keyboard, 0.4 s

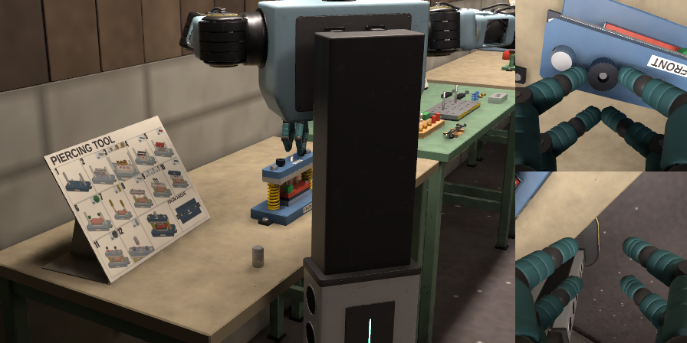R 317 367 1795, 0 100 0, 97 0 25, 34, tips 19 -25 131, 19 25 131, -19 25 131, -19 -25 131. L 98 508 1826, 0 100 -1, -27 -1 -96, 22, tips 19 20 130, 19 -18 130, -19 -7 127, -19 7 127. Base. Camera 665, 0 30 95, 100 1 0

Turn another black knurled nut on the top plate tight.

L> d2 r2 s12 q43 z3 thumb 0 1 0 index 0 -1 0 middle 0 -1 0 ring 0 2 1
